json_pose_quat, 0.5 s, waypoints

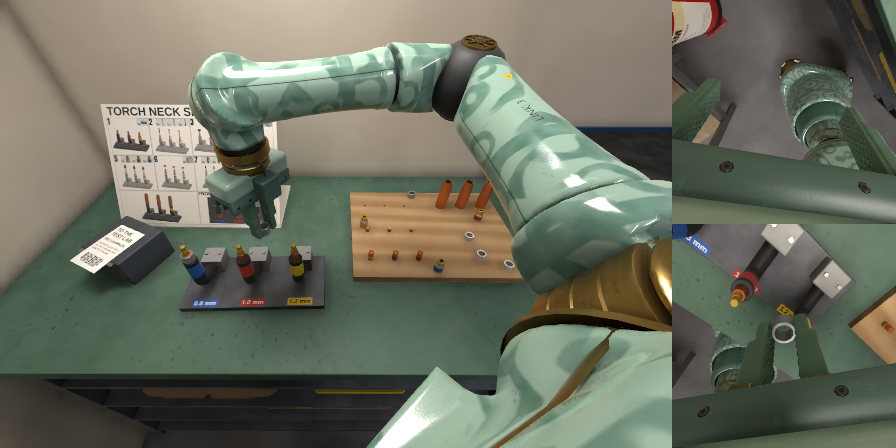R 489 -172 190, 0 -1 -100, 25 -97 0, 20. L 383 290 298, 0 0 -100, 0 -100 0, 110. Base. Head -40 44. Camera 155 -53 515, 55 -46 -69, -64 -77 0
{"right": {"position": [0.489, -0.172, 0.190], "rotation": [0.003, 0.992, 0.125, -0.001], "gripper": 0.020}, "left": {"position": [0.383, 0.290, 0.298], "rotation": [0.000, -1.000, -0.001, 0.000], "gripper": 0.110}, "base": [0.000, 0.000, 0.000], "head": [-0.698, 0.766]}

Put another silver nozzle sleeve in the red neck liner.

{"right": {"position": [0.504, -0.126, 0.186], "rotation": [0.000, 0.992, 0.127, 0.002], "gripper": 0.000}, "left": {"position": [0.383, 0.291, 0.298]}, "base": [0.000, 0.000, 0.001]}
